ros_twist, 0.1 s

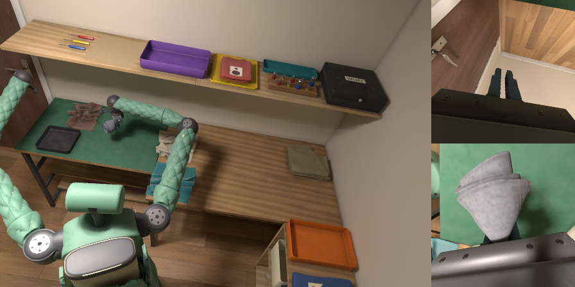R 856 -152 152, 0 0 -100, 99 13 0, 14. L 1089 396 328, 46 45 -77, -81 57 -14, 10. Base. Camera -576 -111 1547, 60 -33 -73, -34 -93 15

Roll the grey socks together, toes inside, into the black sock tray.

right_twist: {linear: {x: 0.000, y: 0.000, z: 0.000}, angular: {x: 0.00, y: 0.00, z: 0.00}}
right_gripper: {position: 0.010}
left_twist: {linear: {x: -0.069, y: -0.005, z: -0.145}, angular: {x: -0.70, y: 0.53, z: 0.11}}
left_gripper: {position: 0.010}
cmd_vel: {linear: {x: 0.000, y: 0.000}, angular: {z: 0.00}}
